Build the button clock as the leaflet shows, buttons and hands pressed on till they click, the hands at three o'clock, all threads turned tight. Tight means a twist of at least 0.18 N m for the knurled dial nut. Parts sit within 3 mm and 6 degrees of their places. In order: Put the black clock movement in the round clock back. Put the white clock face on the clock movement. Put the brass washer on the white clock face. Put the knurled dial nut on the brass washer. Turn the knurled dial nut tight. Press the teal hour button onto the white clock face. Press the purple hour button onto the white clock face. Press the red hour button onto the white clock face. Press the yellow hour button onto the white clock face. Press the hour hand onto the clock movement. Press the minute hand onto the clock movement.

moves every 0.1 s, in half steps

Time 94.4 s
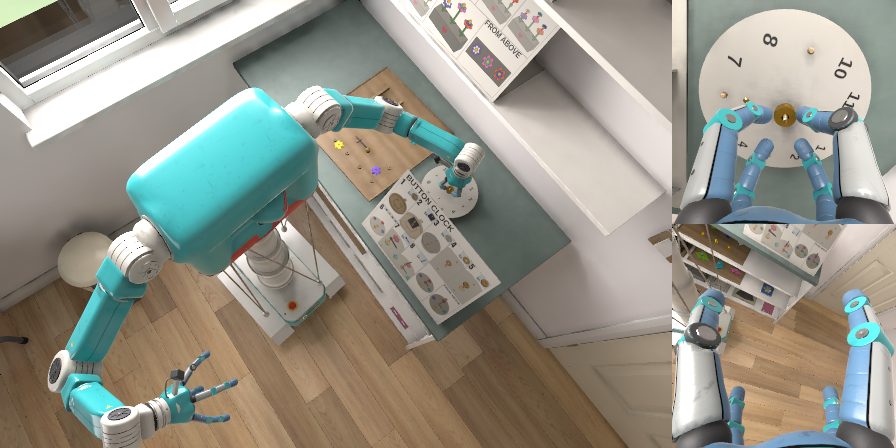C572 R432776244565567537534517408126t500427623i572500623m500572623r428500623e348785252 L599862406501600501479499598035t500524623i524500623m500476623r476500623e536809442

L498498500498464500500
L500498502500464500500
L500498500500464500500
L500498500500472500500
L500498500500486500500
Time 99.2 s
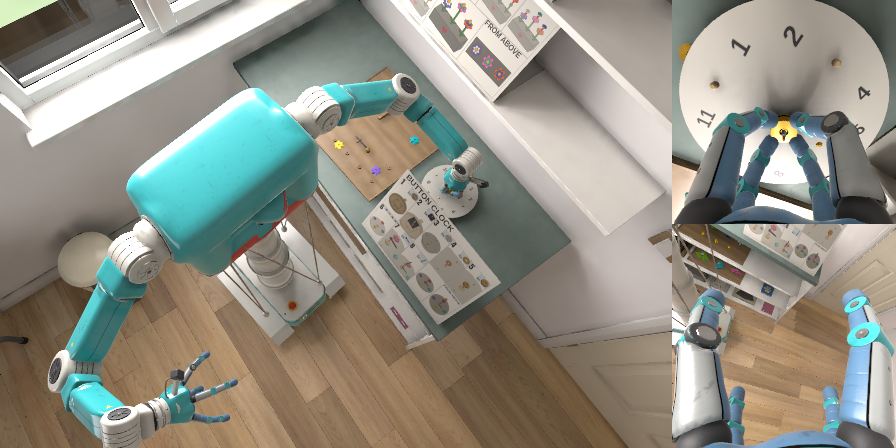C572 R432776244565567537534517408126t500427623i572500623m500572623r428500623e348785251 L600869407500600501534501406020t500517623i517500623m500483623r483500623e546792449

L500498500500604500500
L500498500500604500500
L500498500500604500500e504490501
L500498500500606500500
L500498500500604500500
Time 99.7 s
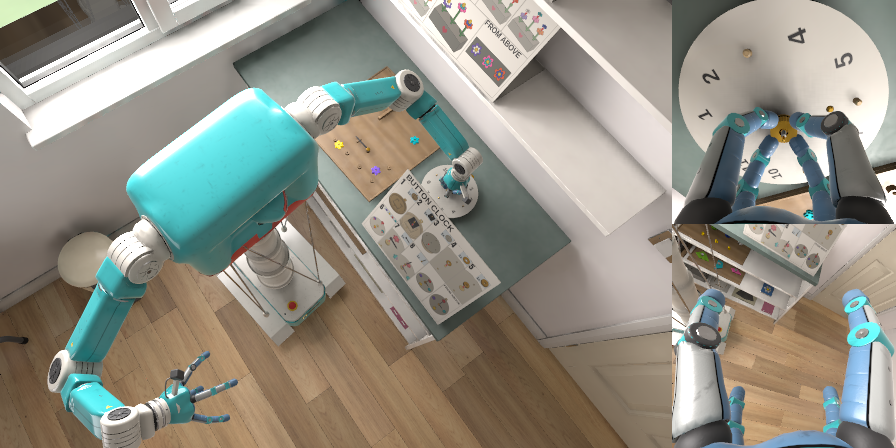C572 R432775244565567537534517408126t500427623i572500623m500572623r428500623e348785252 L600869407501600501440501420020t500517623i517500623m500483623r483500623e548788450

L500498500500604500500
L500498500500604500500
L500498500502606500500
L500498500502606500500e502496499
L500498500500598502500t500496499i493500497m500506498r507500497
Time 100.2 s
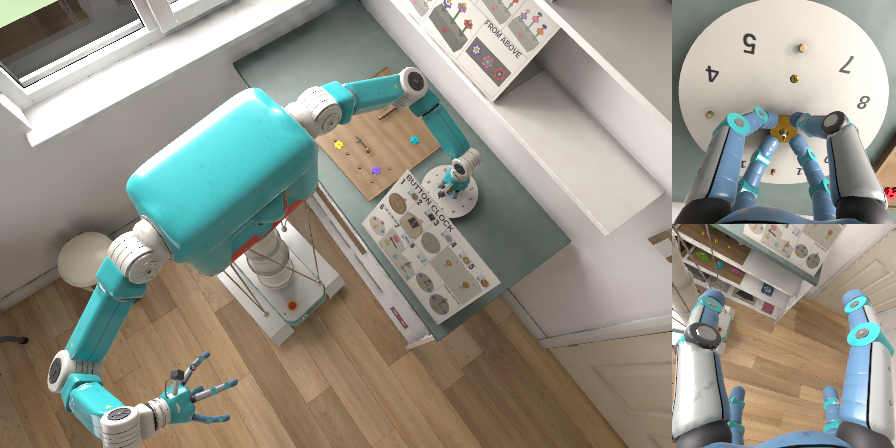C572 R432776244565566537534517408126t500427623i572500623m500572623r428500623e348785252 L600869407501600501400501507020t500517623i517500623m500483623r483500623e550785449

L498498501500560502500t500499499i498500499m500502499r502500499
L500498502500520500500t500501500i501500500m500499500r499500500
Lt500502500i502500500m500498500r498500500
Lt500503500i503500500m500497500r497500500
Lt500503500i503500500m500496500r497500500
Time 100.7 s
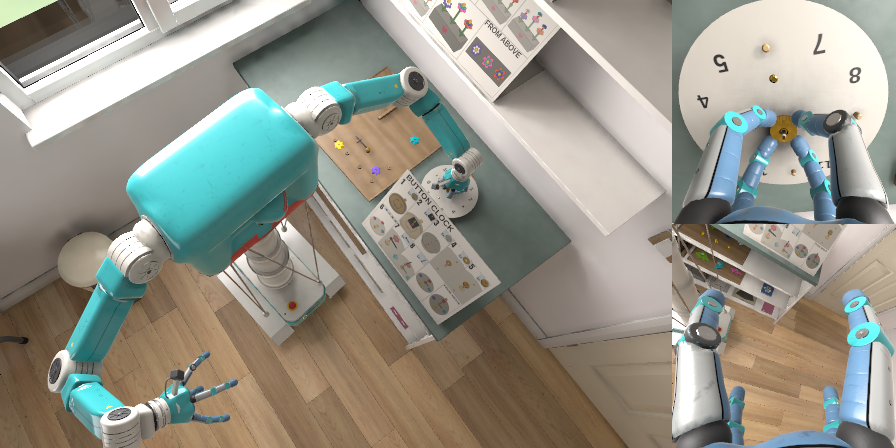C572 R432776244565566537534517408126t500427623i572500623m500572623r428500623e348785251 L600869407501600501406500533026t500520623i519500623m500481623r481500623e550784449

Lm500498500
Li502500500m500498500r497500500
L498496500t500501500r498500500
hold
L500496500500494500500
L500498502500456500500
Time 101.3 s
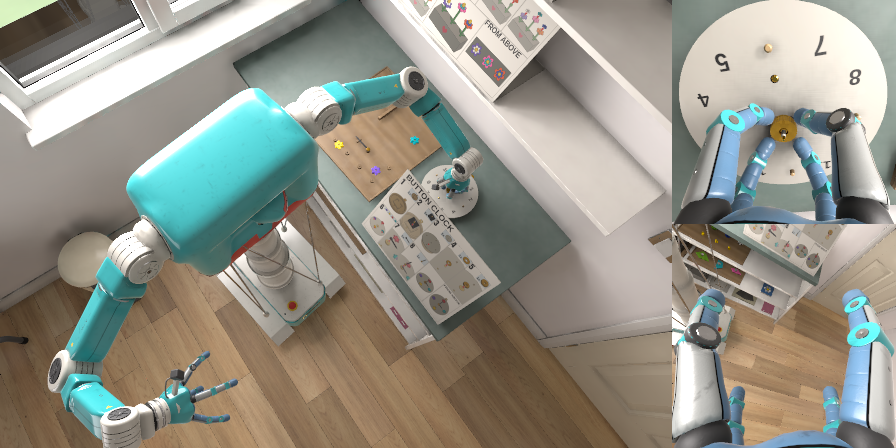C572 R432776244565567537534517408126t500427623i572500623m500572623r428500623e348785251 L600868407500600501404500527030t500522623i522500623m500478623r478500623e550784449

L500498500500416500500
L500498500500398500500
L500498502500394498500
L500498502500394498500e491516502
L498498500498394500500
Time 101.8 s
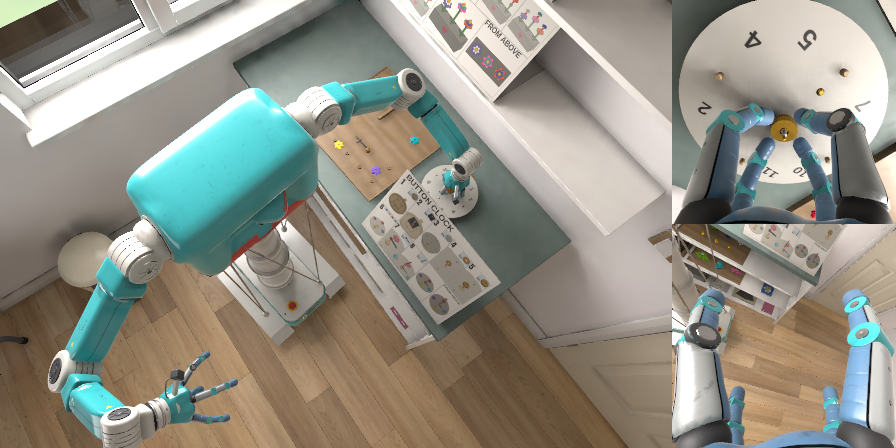C572 R432776244565566537534517408126t500427623i572500623m500572623r428500623e348785251 L600869407501600501424501436030t500522623i522500623m500478623r478500623e549787450

L498498500498394500500
L500496502500394500500
L500498502500394500500e490518498
L500498500500394498500
L500498502500394500500
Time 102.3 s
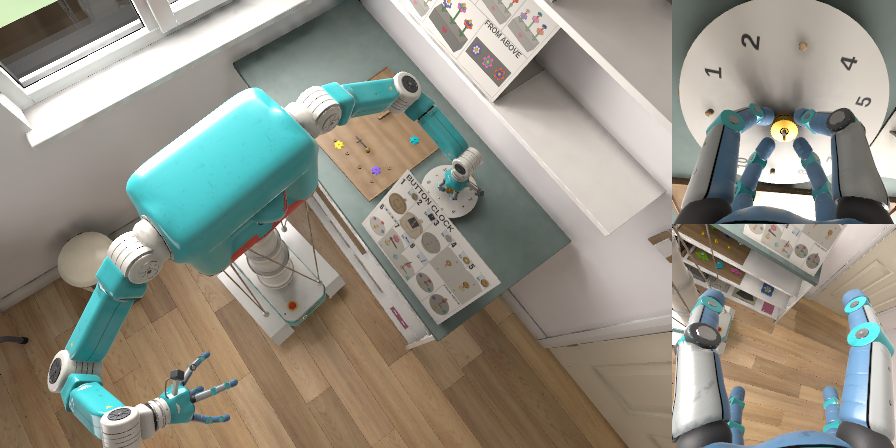C572 R432775244565567537534517408126t500427623i572500623m500572623r428500623e348785252 L600869407501600501514501401030t500522623i522500623m500478623r478500623e547791449

L500498500498394500500
L500498500500394500500
L498498500500394500500e489522495
L500496500500394498500
L498498501500396500500
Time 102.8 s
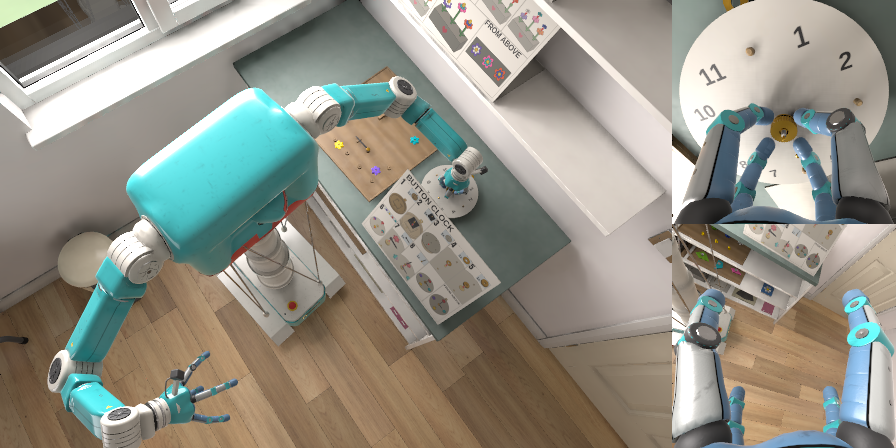C572 R432776244565567537534517408126t500427623i572500623m500572623r428500623e348785252 L600868407501600501591500459030t500522623i522500623m500478623r478500623e544795449

L500498502500396500500
L500498500500394500500e486526490
L500498500500394500500
L498498500500394500500
L500498502500394498500
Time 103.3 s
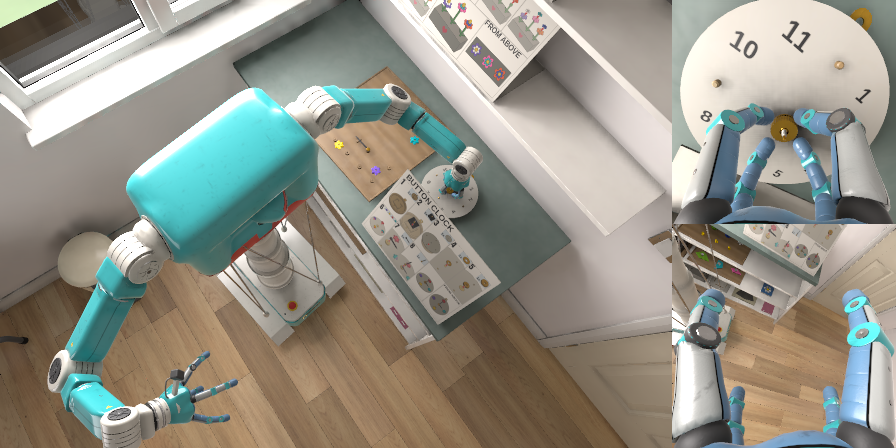C572 R432776244565567537534517408126t500427623i572500623m500572623r428500623e348785252 L600868407500600501583499555030t500522623i522500623m500478623r478500623e541801447

L500498502500394498500
L500498500500394500500e485528484
L500498500498394500500
L500498500498394500500
L500498502500396500500
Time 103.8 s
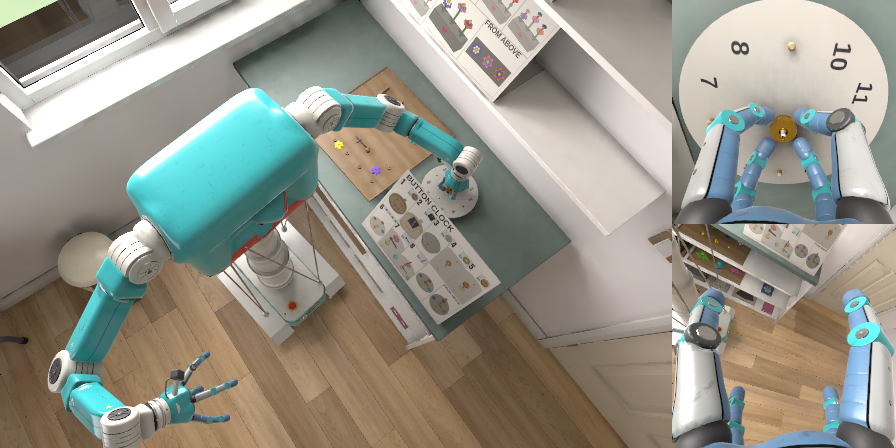C572 R432776244565567537534517408126t500427623i572500623m500572623r428500623e348785251 L600869407501600501498499600030t500522623i522500623m500478623r478500623e537808443

L500498502500394500500e484528473
L498498500500402500500
L498498500500440500500
L500496500500478500500
hold
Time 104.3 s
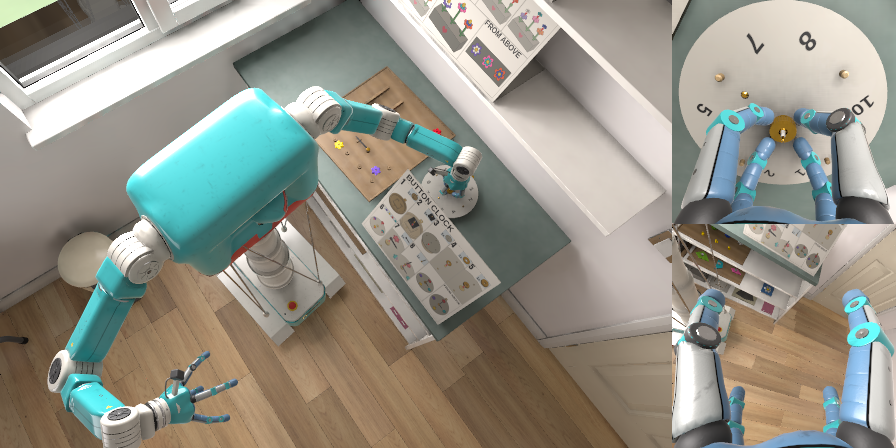C572 R432776244565567537534517408126t500427623i572500623m500572623r428500623e348785252 L600869407500600501443499582030t500522623i522500623m500478623r478500623e534813438

hold
L500498500t500496500i495500500m500504500r505500500
L500500498t500495500i494500500r506500500
Lm500505500
L500498500500508500500t500495500i494500499m500505500r506500499
L500498500500546500500t500500499i499500499m500505500r501500499
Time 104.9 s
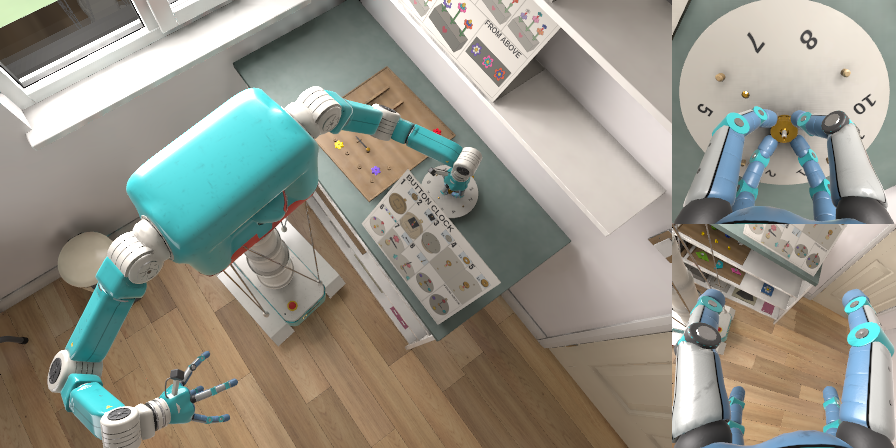C572 R432776244565566537534517408126t500427623i572500623m500572623r428500623e348785252 L600869406500600501445499584023t500518624i518500624m500482623r482500624e535813438

L500498500500586500500t500496498i493500497m500504498r506500497
L500498502500602500500t500494497i490500495m500507496r510500495
L500498502500606500500t500493497
L500496500500606500500i491500496r509500497
L500496500500606500500e511480513
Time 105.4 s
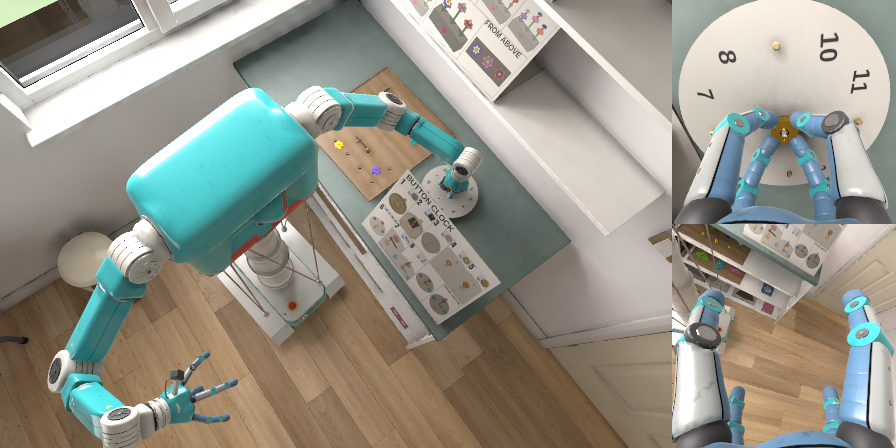C572 R432776244565566537534517408126t500427623i572500623m500572623r428500623e348785252 L600869407500600501534499594020t500517623i517500623m500484623r483500623e539806444

L500496500500606500500
L500496500500606500500
L500496500500606500500
L500498500500606500500
L500498500500606500500
